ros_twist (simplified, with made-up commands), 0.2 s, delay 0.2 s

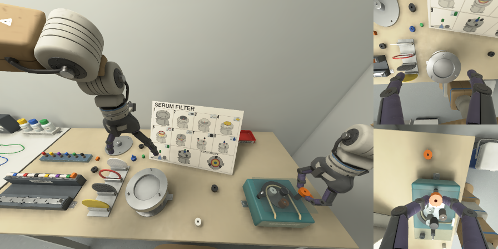R 307 -378 124, 0 0 -100, -100 -3 0, 20, tips 0 -19 145, 0 18 146. L 362 190 230, 0 0 -100, 0 -100 0, 126, tips 0 75 146, 0 -74 147. Base. Camera 109 2 554, 78 4 -63, 4 -100 0

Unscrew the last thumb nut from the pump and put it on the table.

right_twist: {linear: {x: 0.000, y: 0.000, z: 0.000}, angular: {x: 0.00, y: 0.01, z: 2.11}}
right_gripper: {position: 0.006}
right_thumb: {thumb_x: 0.000, thumb_y: 0.000, thumb_z: 0.000}
right_index: {index_x: 0.000, index_y: 0.000, index_z: 0.000}
left_twist: {linear: {x: 0.000, y: 0.000, z: 0.000}, angular: {x: 0.00, y: 0.00, z: 0.00}}
left_gripper: {position: 0.126}
left_thumb: {thumb_x: 0.000, thumb_y: 0.000, thumb_z: 0.000}
left_index: {index_x: 0.000, index_y: 0.000, index_z: 0.000}
cmd_vel: {linear: {x: 0.000, y: 0.000}, angular: {z: 0.00}}
